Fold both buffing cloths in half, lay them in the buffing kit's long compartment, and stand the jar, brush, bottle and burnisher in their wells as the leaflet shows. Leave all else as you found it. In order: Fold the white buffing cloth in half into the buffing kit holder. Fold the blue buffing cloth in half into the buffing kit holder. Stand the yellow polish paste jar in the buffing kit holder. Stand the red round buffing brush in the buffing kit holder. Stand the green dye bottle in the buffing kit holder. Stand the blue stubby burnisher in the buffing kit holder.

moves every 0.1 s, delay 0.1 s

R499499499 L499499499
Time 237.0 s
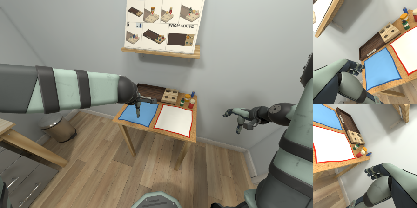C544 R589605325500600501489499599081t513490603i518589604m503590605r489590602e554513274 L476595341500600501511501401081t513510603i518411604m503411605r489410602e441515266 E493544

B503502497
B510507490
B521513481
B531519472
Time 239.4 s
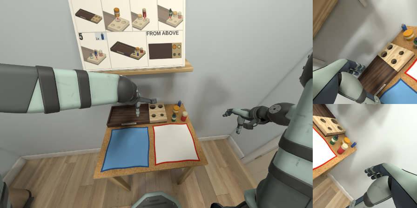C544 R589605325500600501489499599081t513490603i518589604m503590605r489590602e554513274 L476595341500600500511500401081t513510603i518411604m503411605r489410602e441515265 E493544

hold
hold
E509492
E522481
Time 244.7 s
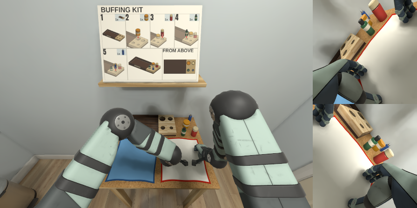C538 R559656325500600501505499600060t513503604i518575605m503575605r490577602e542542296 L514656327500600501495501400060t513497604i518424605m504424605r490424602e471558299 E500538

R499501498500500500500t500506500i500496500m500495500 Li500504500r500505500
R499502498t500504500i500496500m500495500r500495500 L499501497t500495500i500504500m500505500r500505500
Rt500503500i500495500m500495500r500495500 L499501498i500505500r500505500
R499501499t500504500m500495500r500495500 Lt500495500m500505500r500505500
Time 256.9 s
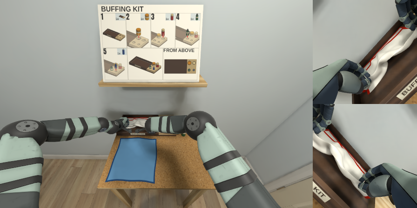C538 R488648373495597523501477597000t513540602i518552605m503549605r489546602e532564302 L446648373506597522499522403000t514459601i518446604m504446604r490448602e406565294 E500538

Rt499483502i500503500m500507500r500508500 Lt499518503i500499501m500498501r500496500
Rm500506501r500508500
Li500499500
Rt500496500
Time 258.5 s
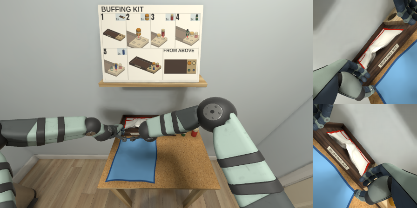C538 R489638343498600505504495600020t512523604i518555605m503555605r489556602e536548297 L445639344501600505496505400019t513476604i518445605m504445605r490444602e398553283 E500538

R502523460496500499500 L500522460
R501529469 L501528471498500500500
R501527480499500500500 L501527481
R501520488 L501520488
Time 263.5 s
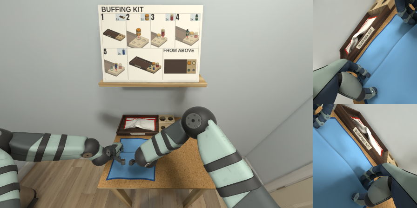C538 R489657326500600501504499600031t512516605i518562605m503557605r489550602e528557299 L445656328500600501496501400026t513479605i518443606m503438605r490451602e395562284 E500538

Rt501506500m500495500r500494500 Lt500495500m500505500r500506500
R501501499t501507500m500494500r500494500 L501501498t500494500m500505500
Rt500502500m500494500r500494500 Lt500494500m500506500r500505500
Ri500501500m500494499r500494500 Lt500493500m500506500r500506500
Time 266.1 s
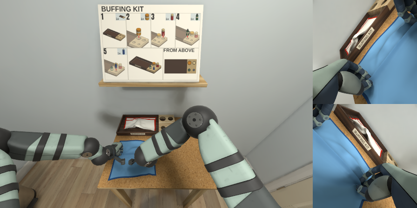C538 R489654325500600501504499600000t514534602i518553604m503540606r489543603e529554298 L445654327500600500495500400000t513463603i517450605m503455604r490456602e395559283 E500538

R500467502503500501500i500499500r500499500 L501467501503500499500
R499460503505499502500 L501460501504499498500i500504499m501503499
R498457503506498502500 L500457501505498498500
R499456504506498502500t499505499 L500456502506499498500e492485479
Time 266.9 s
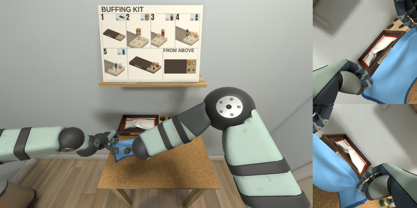C538 R487625329495599514502486599000t515536602i518552604m503539606r489542603e536536290 L445625329506599513498513401000t514463603i518451605m504455605r490457602e390547269 E500538

L501498500
Ri500499500
hold
hold
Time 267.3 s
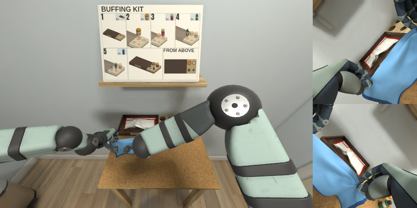C538 R487624329495599513502487599000t515536602i518552604m503539606r489541603e536536289 L445624329505599513498514401000t514463603i518451605m504455605r490457602e390547269 E500538

hold
R502499498
hold
hold
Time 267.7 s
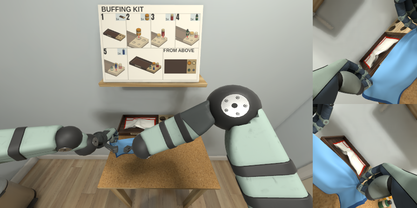C538 R487624329495599513502487599000t515536602i518552604m503539606r489541603e536536289 L445624329505599513498514401000t514463603i518451605m504455605r490457602e390547269 E500538

hold
hold
hold
hold
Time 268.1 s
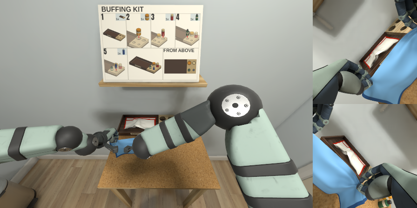C538 R487624329495599513502487599000t515536602i518552604m503539606r489541603e536536289 L445624329505599513498514401000t514463603i518451605m504455605r490457602e390547269 E500538

hold
hold
hold
hold
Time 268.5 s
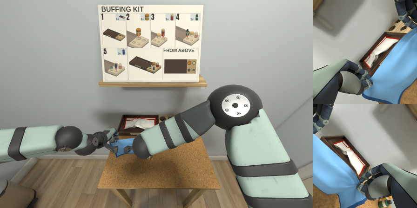C538 R487624329495599513502487599000t515536602i518552604m503539606r489541603e536536289 L445624329505599513498514401000t514463603i518451605m504455605r490457602e390547269 E500538

hold
hold
hold
hold
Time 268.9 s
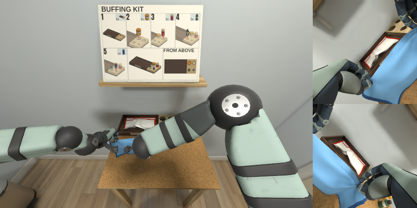C538 R487624329495599513502487599000t515536602i518552604m503539606r489541603e536536289 L445624329505599513498514401000t514463603i518451605m504455605r490457602e390547269 E500538

hold
R501499500501500500500 L501498500501500500500
R501494506503500500500 L501493506503500500500
R501487515506500500500 L502487514506499500500
R501482525509500500500e503500501 L502482525509499500500
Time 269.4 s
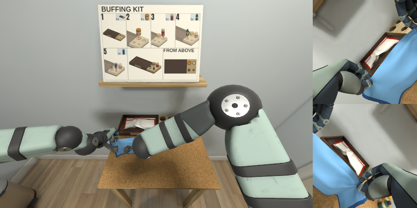C538 R487622331495599516502484599000t515536602i518551604m503539606r489541603e536535289 L445622332506598516498516401000t514463603i518451605m504455605r490457602e390546269 E500538

R501481533511500501500 L502480533511500500500
R501483540512500501500 L502481540512500500500
R501486543511500500500 L502485543511500499500
R501491544510500500500 L502491545510500499500
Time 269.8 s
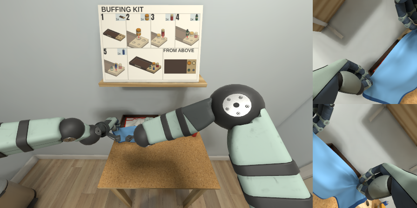C538 R487615347495595532502468595000t515536602i518551604m503539606r489541602e537536290 L445615347505595531499532405000t514463603i518451605m504455605r490457602e392547273 E500538

R501495545510500500500 L502495546510500500500
R502499545509500500500t499504499i500499500r500499500 L502498545509500500500
R502500546508500500500 L502500546509500500500e512513522
R502501546508500500500 L502501546508500500500e514515523
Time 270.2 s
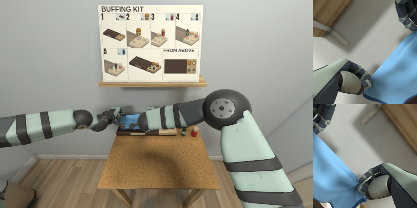C538 R488613365495590543501457590000t515536602i518551604m503539606r489541603e536541293 L445613365506590542499542409000t514463603i518451605m504455605r490457602e396549279 E500538

R501503545507500501500t499504498 L502502545507500500500
R502505545506500501500t499504498 L502503546506500500500
R502506546505500500500i500499500 L502505546506500500500
R502507546505500500500 L502507545506500500500
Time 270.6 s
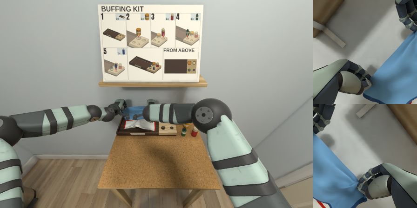C538 R488614385495586552502448586000t516538602i518551604m503539606r489540602e533551297 L445614386505586551499551414000t514463603i518451605m504455605r490457602e403555288 E500538

R501509542504500501500 L501509542504500499500
R501515523501500501500 L501514524
R501521503498500500500 L502519504498501500500
R500520488497500500500 L501520488496500500500
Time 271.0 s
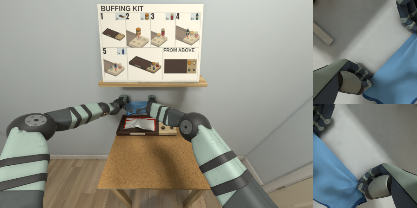C539 R488618402496583555502445583000t516539601i518550604m503538605r489540602e527566300 L445618402506583555500555417000t514463603i518451605m504455605r490457602e413562296 E500538

R500518481496500501500 L501519482496500500500
R501517480495500501500 L500518480496500500500e493506498
R502518481495500500500 L501518481495500500500e493506498
R502519481494500500500 L500518481494500500500
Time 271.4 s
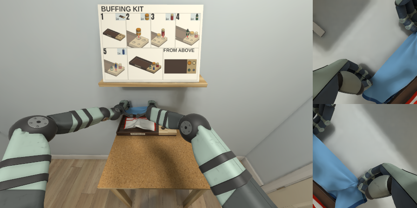C538 R488627396495586550502450586000t516539601i518550604m503538605r489540602e528566301 L446627397506586550499550414000t514463603i518451605m504455605r490457602e411564297 E500538

R501517481494500500500 L501517481494500500500
R501517480493500500500 L501517481493500500500
R500517480493500500500 L500517480492500501500
R500517480492500500500 L500516480492500501500
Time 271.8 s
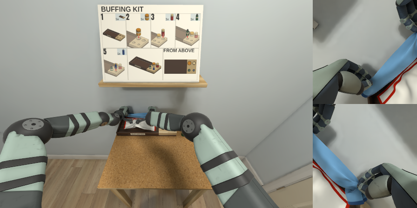C539 R488636387495591541502459591000t516539601i518550604m503538605r489540602e530566301 L446636388506591541499541409000t514463603i518451605m504455605r490457602e408565295 E500538

R501516480492500500500 L501516480492500500500
R501515481492500500500 L501515480492500500500
R501514482492500500500 L500514480492500500500
R501512483492500500500 L500512481493500500500
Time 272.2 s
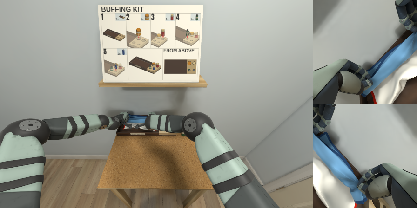C539 R488644379495595530502470595000t516539601i518550604m503538605r489540602e531566302 L445644379506595530499530405000t514463603i518451605m504455605r490457602e407565294 E500538

R501509485494500500500 L500509484494500500500
R501504491496500500500 L501504490
hold
R501499499 L501499499499500501500
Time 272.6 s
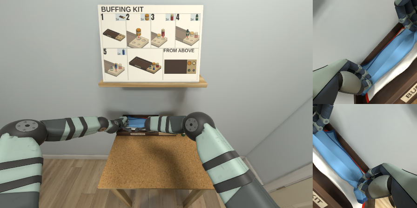C538 R488647374495597523502477597000t516539601i518550604m503538605r489540602e531565302 L445648374506597523499523403000t514463603i518451605m504455605r490457602e406565294 E500538

hold
L502498499500500500500
hold
L501499499
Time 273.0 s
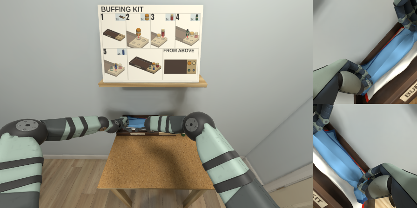C538 R488647374495597522502478597000t516539601i518550604m503538605r489540602e531565302 L445647374506597522499522403000t514463603i518451605m504455605r490457602e406564294 E500538

hold
L501500501
R501499499501500501500 L501500505
L501500508
R501499499500500500500 L501499508
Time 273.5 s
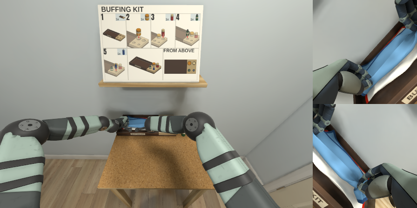C538 R488647374495597523502477597000t516539601i518550604m503538605r489540602e532565302 L445648376506597522499522403000t514463603i518451605m504455605r490457602e407565294 E500538

R501499499 L501499506
hold
hold
hold
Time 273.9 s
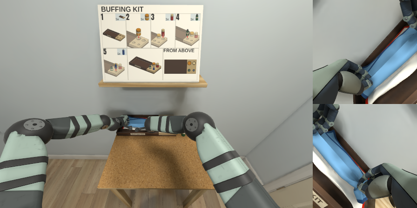C539 R488647374495597523502477597000t516539601i518550604m503538605r489540602e531565302 L445648378506597522499522403000t514463603i518451605m504455605r490457602e409566295 E500538

R501494503503500500500e502503501 L501493503504500500500e498504499
R501488507506500500500 L501485507507500500500
R501484510508500500500 L501480510508500500500
R501482512509500500500 L502477513509500500500
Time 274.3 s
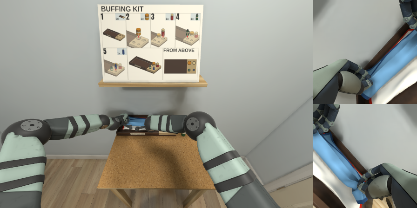C539 R487643378495595530501470595000t516539601i518550604m503538605r489540602e532565302 L446643381506595530499530405000t514463603i518451605m504455605r490457602e407565294 E500538

R501482514509500500500 L502479515509500500500
R501484516508500500500 L502480517509500500500
R501487517507500500500 L501482518508500500500
R501488517506500500500 L501483520506500500500
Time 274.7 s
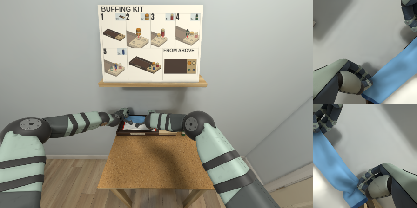C538 R487637384495592540501460592000t516539601i518550604m503538605r489540602e531564301 L446635388506591540499540409000t514463603i518451605m504455605r490457602e408564295 E500538

R502488517506500500500 L502484521506501500500
R502489516505500500500 L502484520506500500500
R501491514504500500500 L501487516505500500500
R501493510503500500500 L501489512504500500500
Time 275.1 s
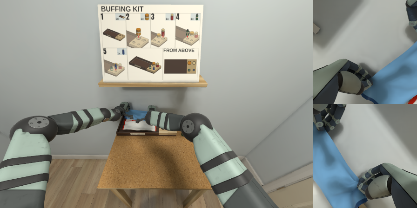C539 R488632393496588547501453588000t516539601i518550604m503538605r489540602e529567301 L446628398506587548499549413000t514463603i518451605m504455605r490457602e412564297 E500538

R501496504502500500500 L501494506
hold
hold
hold
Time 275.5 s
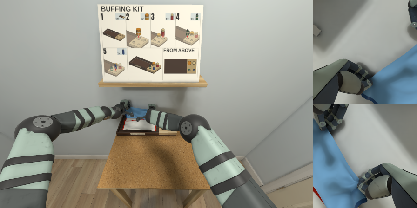C539 R488631394496587549501451587000t516539601i518550604m503538605r489540602e528568301 L446627400506586550499550413000t514463603i518451605m504455605r490457602e413565298 E500538

hold
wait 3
R502504496498500501500 L500507496499500500500
R502510494497500501500 L500515493497500500500
R501514491495500500500 L500519490495500501500
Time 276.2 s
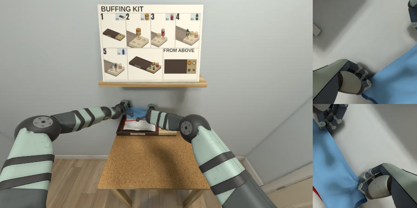C538 R488633393495588547501453588000t516539601i518550604m503538605r489540602e529568301 L446629399506587549499549413000t514463603i518451605m504455605r490457602e413566298 E500538

R501515488494500500500 L501519488494500501500
R501514485494500500500 L501519484493500500500e497507500
R501512484494500500500 L500517482493500500500
R500511483493500500500 L500515481492500500500
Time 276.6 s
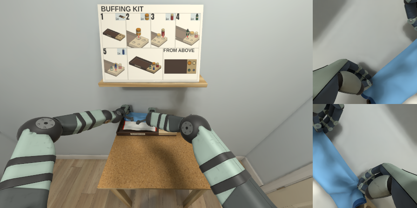C539 R488640388495592540501460592000t516539601i518550604m503538605r489540602e529569302 L446638393506591541499541409000t514463603i518451605m504455605r490457602e411568297 E500538

R501511482493500500500 L501514480492500500500
R502511482493500500500 L501513479492500500500
R501510481492500500500 L500512479492500501500
R501508483492500500500 L500510481492500501500
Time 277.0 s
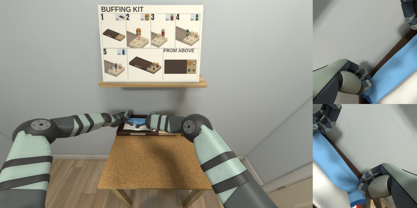C539 R488645381495595530501470596000t516539601i518550604m503538605r489540602e531567302 L446645385506595530499530405000t514463603i518451605m504455605r490457602e410567296 E500538

R501506486494500500500 L501508485494500500500
R501503491 L501504491496500500500
hold
hold
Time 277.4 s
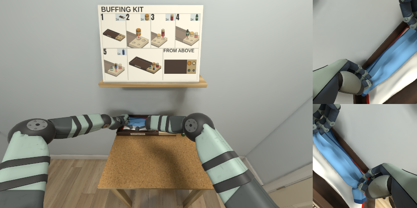C538 R488648376495597523501477597000t516539601i518550604m503538605r489540602e532567302 L446648380505597522499522403000t514463603i518451605m504455605r490457602e409566296 E500538

hold
hold
R501500496 L501499491
R501500492 L500499484501500500500
R501500491500500501500 L500499481
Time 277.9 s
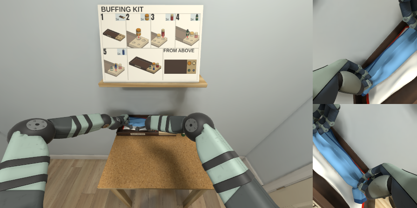C539 R488648376495597523501477597000t516539601i518550604m503538605r489540602e531566302 L446648378505597522498522403000t514463603i518451605m504455605r490457602e409566296 E500538

R501500492 L500499483
L501499490
R502499498
hold
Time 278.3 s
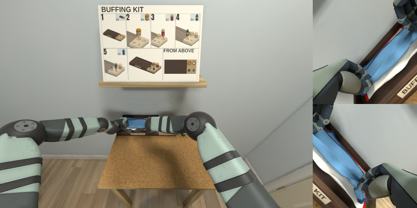C538 R488648373494597523501477597000t516539601i518550604m503538605r489540602e532565302 L445648373505597523499523403000t514463603i518451605m504455605r490457602e406565293 E500538

hold
hold
Rt498498501i500501500m500502500r500504500 Lt500499499i500501499m499500500r499497500
Rt497490503i500504501m500511501r500509500 Lt499507501i500497500m499494500r499492500
Rt497485503i500505501m500515500r500513500 Lt499513502i500494501m500490501r500491500
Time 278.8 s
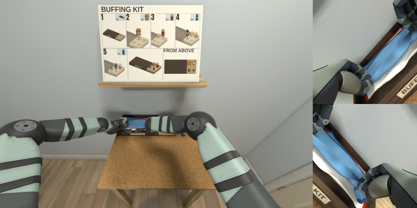C538 R488648373494597523501478597000t516539601i518550604m503538605r489541602e533565302 L446648373505597523499523403000t514463603i518451605m504455605r490456602e406565293 E500538

Rt497484503m500513500r501509500 Lt499514502i500494501r500492500
Rm500510500r500508500 Lt500509501r500494500
Rt499496500m500505500 Lm500498500
Rt500499500r500503500
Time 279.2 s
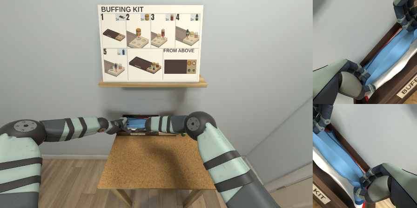C538 R488648373494597523501478597018t513524605i518555605m503553605r490553602e532565302 L445648373505597523499523403018t513476605i518445605m504445606r489446602e406565293 E500538

hold
R501494499 L500493499
R501487499 L500487499
R501481499 L501482498e497494496
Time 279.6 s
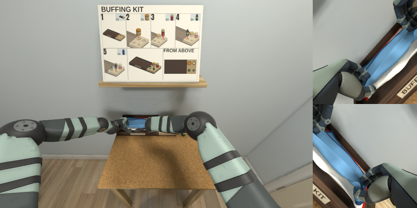C539 R488647373495597522501478597020t513523605i518555605m503556605r490556602e533563301 L445646373505597523499523403020t513477605i518445605m503445606r489444602e405563292 E500538

R500480498 L501480498e497494496
R500482498 L501482499
R501487499 L501486499
R501493499 L501493499
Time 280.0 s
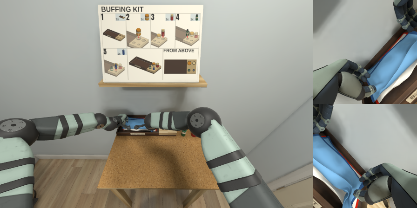C538 R488639373494597523502477597020t513523605i518555605m503556605r490556602e534559301 L445639373505597523499523403020t513477605i518445605m503445606r489444602e404560291 E500538

R501498499
R501499499
hold
R502499499t500499500i500502500m500501500r500501500 L500498498t500501500i500499500m500499500r500499500
R511499500t500495500i500506500m500505500r500505500 L496497491t500504500i500496500m500495500r500495500
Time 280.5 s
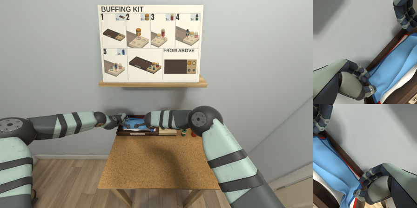C539 R488638373495597522502478597020t513523605i518555605m503556605r490556602e534558300 L445638372505597523499523403020t513477605i518444605m503445606r489444602e404560290 E500538

R523499501500500499500t500492500i500509500m500508500r500508500 L490495482t500508500i500492500m500492500r500492500
R537499503t500489500i500510500m500511500r500510500e528496504 L484493473499499501500t500510500i500490500m500490500r500490500
R546500505500500499500t500489500i500511500m500511500r500511500 L480491468498499502500t500512500i500489500m500489500r500489500
R554501506499500499500t500488500i500511500m500511500r500511500 L478491464t500512500i500489500m500489500r500489500
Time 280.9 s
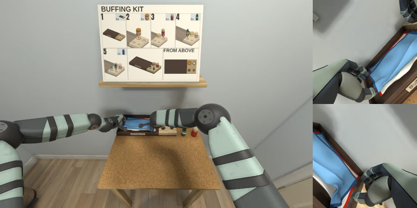C538 R499638375496597522501478597039t513514605i518565605m503565605r490565602e545556301 L440636364504597522499522402037t513485605i518436605m503435606r489435602e396557283 E500538

R555500505499500499500t500488500i500511500m500511500r500512500 L478490464499500501500t500510500i500491500m500491500r500491500
R555500506500501499500i500508500m500508500 L477491463498500501500i500494500
R555500506500501499500 L477491463498500502500
R555501506499500499500 L478491465498500502500e476512464
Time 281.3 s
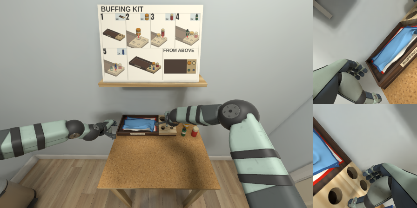C538 R519638377497598522502478598062t512502605i518577605m503577605r490578603e557553301 L431632351503598520499520402058t513496605i518426606m503425606r489425603e386557271 E500538

R555501506499500499500 L479492467498500502500
R553501506 L484494473
R547500505500500499500e528505494 L490495482
R538500504 L495497491
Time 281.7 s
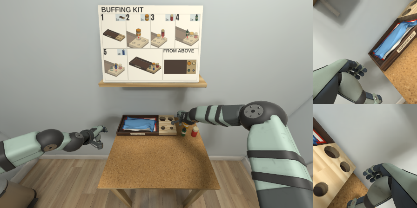C538 R542639380499598521501479598066t512500605i518578605m503578605r490579603e571553298 L422630337501598518498518402060t513497605i518425606m503425606r489425602e377564256 E500538

R526501502
R513500501 L500499499
R504499500500501499500
hold
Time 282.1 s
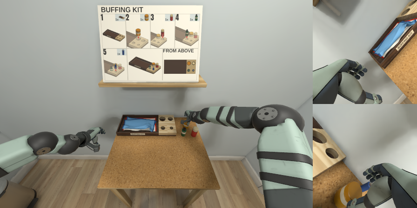C538 R554640381500598521501479598066t512500605i518578605m503578605r490579603e578554296 L421629335501598518498518402060t513497605i518425606m503425606r489425602e375566253 E500538

R499498498500500500500
R501499498
hold
R501501499t500501500i500498500m500498500r500499500
